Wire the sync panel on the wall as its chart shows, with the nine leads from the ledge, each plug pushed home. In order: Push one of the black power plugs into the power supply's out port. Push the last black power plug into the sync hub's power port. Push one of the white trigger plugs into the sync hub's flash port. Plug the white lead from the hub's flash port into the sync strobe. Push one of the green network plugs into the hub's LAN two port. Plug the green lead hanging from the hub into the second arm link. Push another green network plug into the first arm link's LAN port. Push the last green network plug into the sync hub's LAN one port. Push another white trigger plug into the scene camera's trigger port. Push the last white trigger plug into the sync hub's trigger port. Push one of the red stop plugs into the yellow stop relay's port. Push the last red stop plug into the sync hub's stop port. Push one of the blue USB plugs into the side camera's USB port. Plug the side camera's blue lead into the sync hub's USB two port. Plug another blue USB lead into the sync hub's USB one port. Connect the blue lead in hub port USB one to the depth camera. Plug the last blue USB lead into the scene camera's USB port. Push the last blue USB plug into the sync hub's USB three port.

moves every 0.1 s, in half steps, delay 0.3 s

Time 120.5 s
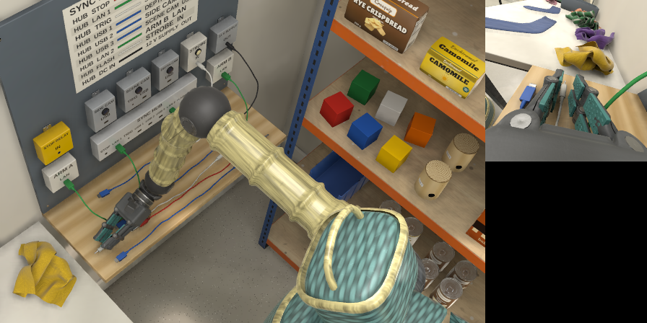C555 R447914461438545436428501570021e510774472

R500504500500500500479
hold
hold
R501502498
hold
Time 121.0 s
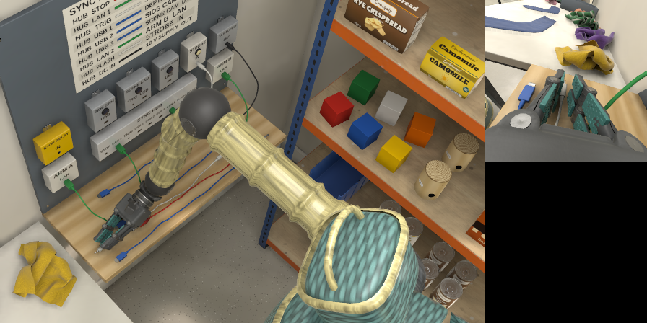C555 R447915461438545436428500570017e510775473

hold
R501494498
R501480498501502498500
R502454501500510500500
R503430503500518500500
R506410511500526500500
R512402520500532500500
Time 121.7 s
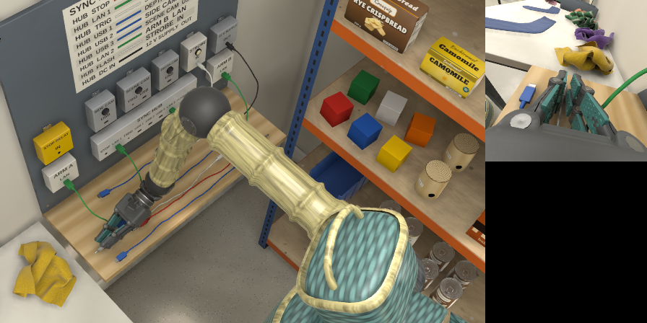C555 R447914461438545436428500570010e510773472

R515402527500536500500
R519408535500536500500
R519418544500536500500
R519432550500536500500
R517444556500538500500
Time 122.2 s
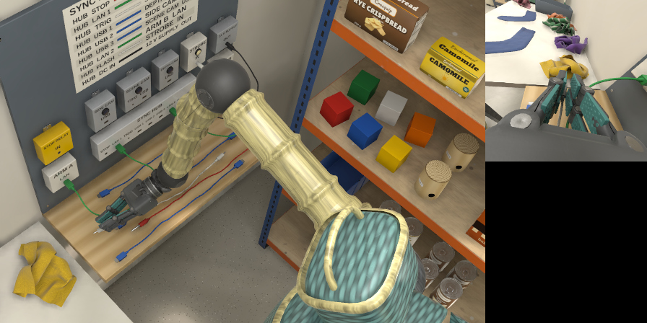C555 R449891465423545455449500586010e520749473

R519452557500538500500
R519456557500538500500
R520458559500538500500
R521458562500538500500
R523458563500538500500
